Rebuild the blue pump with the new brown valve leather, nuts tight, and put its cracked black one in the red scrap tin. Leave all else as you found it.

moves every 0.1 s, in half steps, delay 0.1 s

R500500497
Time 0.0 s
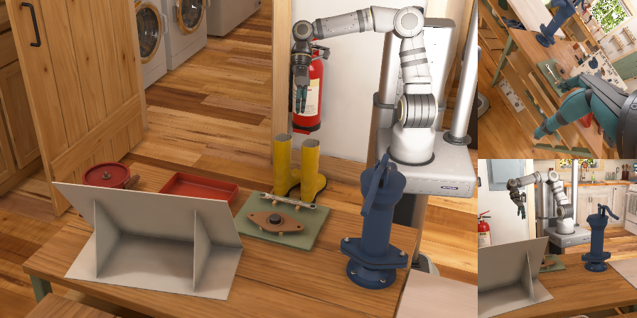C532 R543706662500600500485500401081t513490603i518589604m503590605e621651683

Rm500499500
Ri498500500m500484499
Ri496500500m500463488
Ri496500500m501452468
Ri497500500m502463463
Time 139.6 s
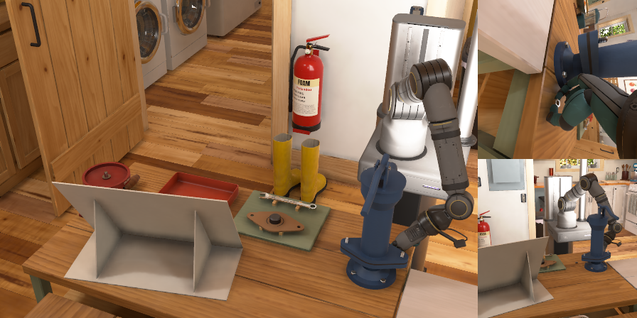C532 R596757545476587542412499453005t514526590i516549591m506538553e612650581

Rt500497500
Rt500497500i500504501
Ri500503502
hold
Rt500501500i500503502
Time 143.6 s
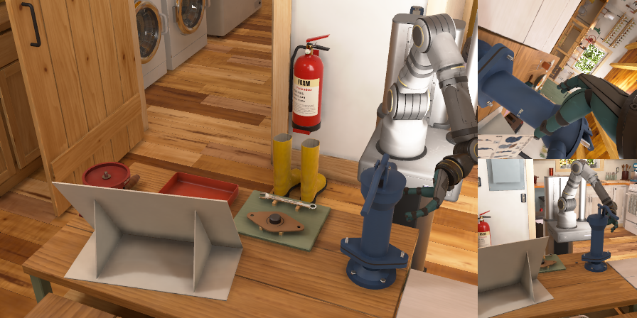C532 R592705528404529497504503400081t513489603i518589604m503589605e618630606

R465510499
R445516499
R431522499
R424522501
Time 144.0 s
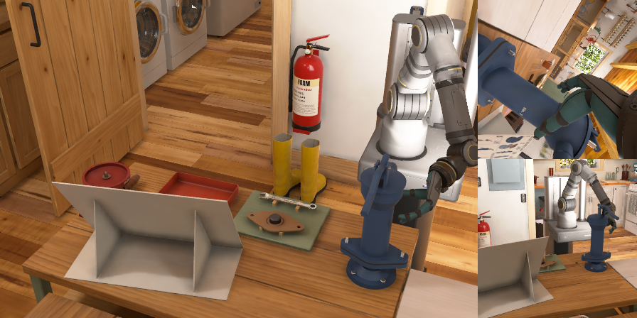C532 R587706528404529497504503400081t513489603i518589604m503590605e617631606

R422520500
R429514501
R439510499
R458506501
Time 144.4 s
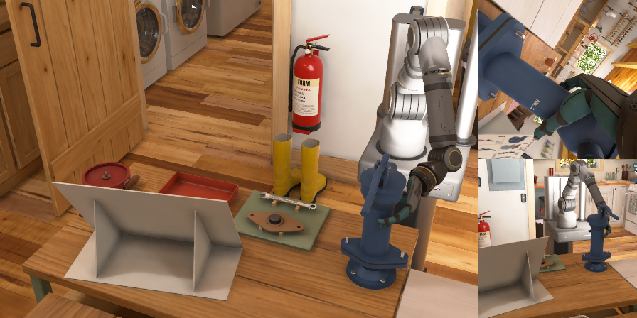C532 R575709527404529497504503400081t513489603i518589604m503589605e613631604

hold
hold
Rt500503501m500497500
Rt500501500m500495500
hold
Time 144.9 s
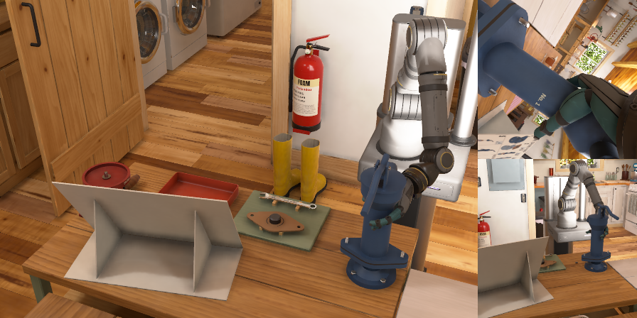C532 R573710527404529497504503400081t513490603i518590604m503589605e613632604

Rt500499500m500495500
Rm500495500
Rm500495500
Rm500495500
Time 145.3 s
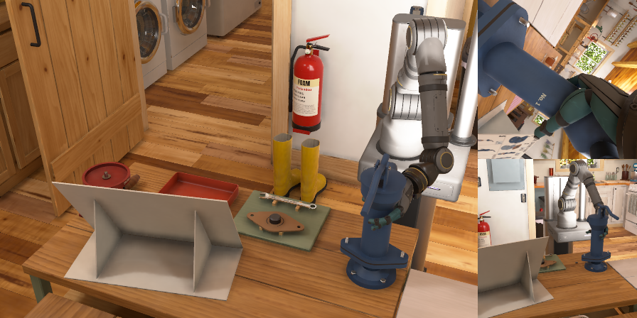C532 R573710527404529497504503400081t513490603i518590604m503582605e613632604

Rm500495500
Rm500495500
Rm500495500
Rm500495500
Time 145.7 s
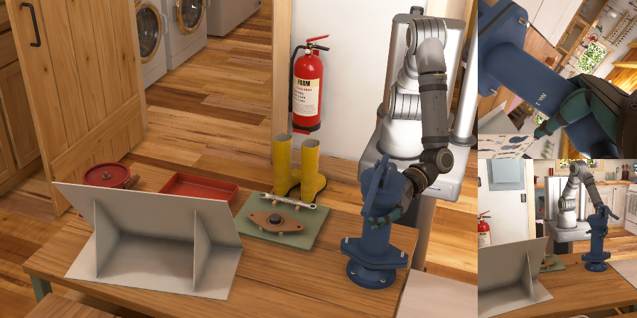C532 R573710527404529497504503400081t513489603i518590604m503576605e613632604

Rm500495500
Rm500495500
Rm500495500
Rm500495500
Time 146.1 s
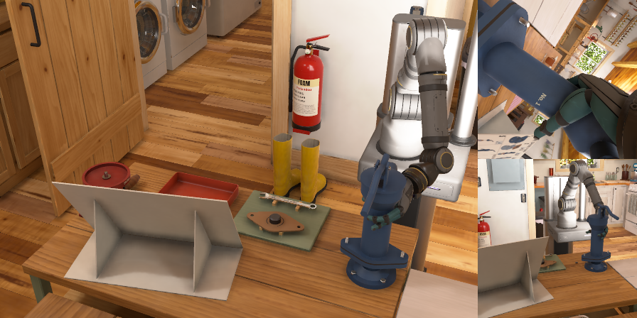C532 R573710527404529497504503400078t513489603i518590604m503569605e613632604

Rm500495500
Rm500495500
Rm500495500
Rm500495500
Rt500512503i500494502m500498499
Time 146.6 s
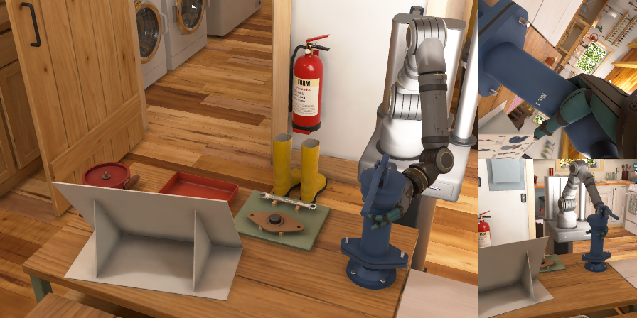C532 R573710527404529497504503400075t513489603i518590604m503564606e613632604

Rt500528504i499484504m500494498
Rt501541501i499475504m500489496
Rt501539498i499474503m501486495
Rm501485495
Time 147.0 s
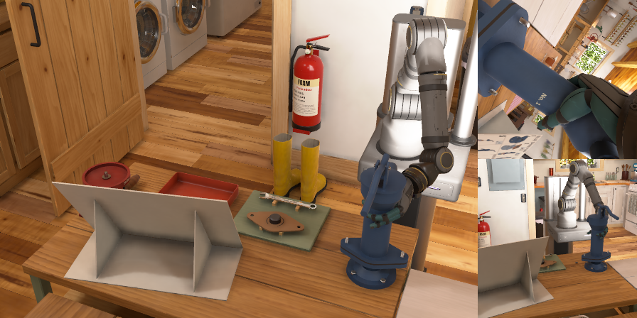C532 R573710527404529497504503400058t513503606i518582606m503563605e613632604

Rt500531498m501484494
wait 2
R497494500504498501500
R497490500507498501500
R497484500509498503500
R497478500509498503500
R497470500509498503500t496530498i500481502m500485495
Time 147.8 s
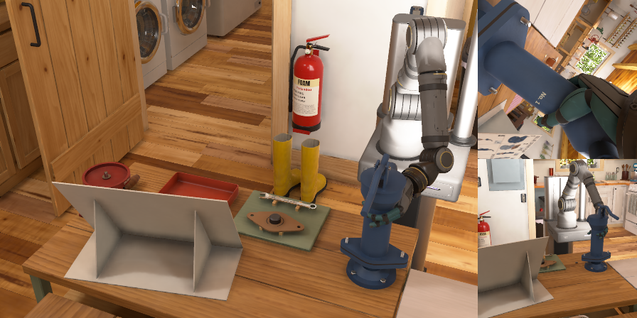C532 R573710527404528497504505400055t516504606i518581606m504562605e613631605

R496462501509498503500t498534497i499480502m500489496
R497454500
R500448503
R506434503
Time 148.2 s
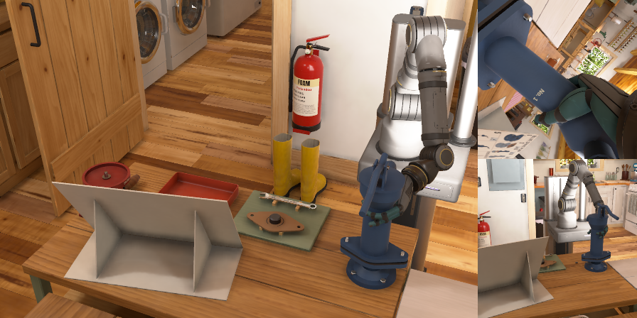C532 R572706527403525498505510401055t523505606i520582606m504562605e613630608

R506432503
R504434504
R503442503
R501458504
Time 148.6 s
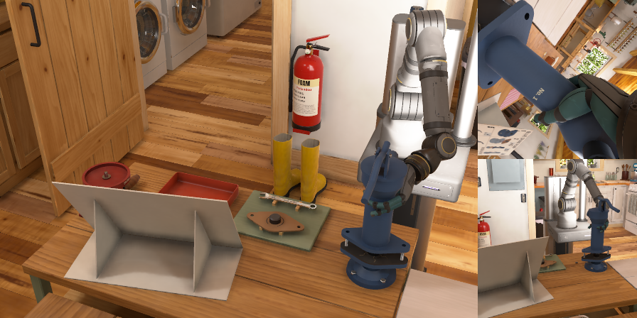C532 R572699527403525497505510401055t523505606i520582606m504562605e614628612

R501470501
R501480504
hold
hold
